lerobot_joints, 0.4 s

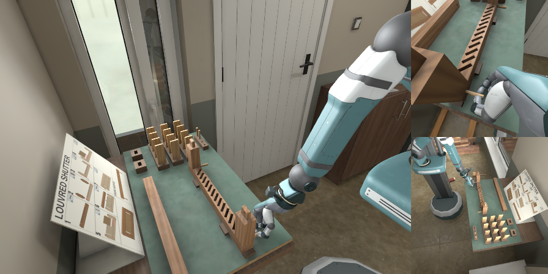R joints -69 41 124 -12 90, 203 479 33, -44 55 -71, 84 -2 -54, 0, tips 18 35 106, 19 54 107, 7 45 63. Torso joints 653. Base. Camera -108 751 649, 79 -31 -53, -40 -92 -5
{"j1.pos": -69.5, "j2.pos": 40.8, "j3.pos": 124.0, "j4.pos": -11.8, "j5.pos": 90.0, "grip.pos": 0, "thumb_x.pos": 17.9, "thumb_y.pos": 34.6, "thumb_z.pos": 106.3, "index_x.pos": 18.9, "index_y.pos": 53.7, "index_z.pos": 107.5, "middle_x.pos": 6.5, "middle_y.pos": 44.7, "middle_z.pos": 63.0, "t1.pos": 652.5, "forward.pos": 0.0, "left.pos": 0.0, "turn_left.pos": 0.0}

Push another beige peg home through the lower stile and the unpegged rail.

{"j1.pos": -69.5, "j2.pos": 41.0, "j3.pos": 123.4, "j4.pos": -11.5, "j5.pos": 90.0, "grip.pos": 0, "thumb_x.pos": 19.1, "thumb_y.pos": 39.7, "thumb_z.pos": 104.2, "index_x.pos": 19.9, "index_y.pos": 48.8, "index_z.pos": 104.7, "middle_x.pos": 6.5, "middle_y.pos": 44.7, "middle_z.pos": 63.0, "t1.pos": 652.5, "forward.pos": 0.0, "left.pos": 0.0, "turn_left.pos": 0.0}
